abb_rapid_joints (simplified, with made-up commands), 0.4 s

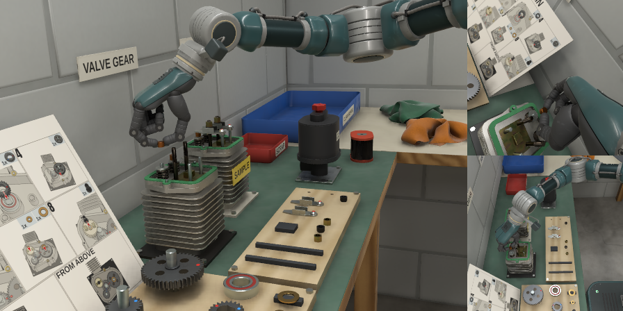R joints 72 32 -72 87 63 -59 18, 643 -14 1006, 2 2 -100, 81 59 3, 1, tips 17 35 106, 19 57 108, 6 44 65, -10 42 58, -21 41 53. Torso joints 755. Base. Camera 176 746 1240, 38 -88 -28, -92 -39 -5
MoveAbsJ [71.7,31.8,-72.3,86.7,63.1,-59.2,17.8], v10, fine, tool0;
g_MoveTo 0.6;
Set_thumb [17.1,34.8,106.0];
Set_index [18.8,56.7,107.6];
Set_middle [6.5,44.1,65.5];
Set_ring [-9.8,42.2,58.3];
Set_little [-21.4,41.2,52.7];
Set_torso [755.5];
Set_base [0.0,0.0,0.0];

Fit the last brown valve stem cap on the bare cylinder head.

MoveAbsJ [69.4,31.2,-72.8,85.2,61.6,-56.4,16.6], v80, fine, tool0;
g_MoveTo 0.0;
Set_thumb [18.1,36.8,106.0];
Set_index [18.8,54.7,106.6];
Set_middle [6.5,44.1,66.3];
Set_ring [-10.3,42.3,58.9];
Set_little [-21.5,40.3,53.5];
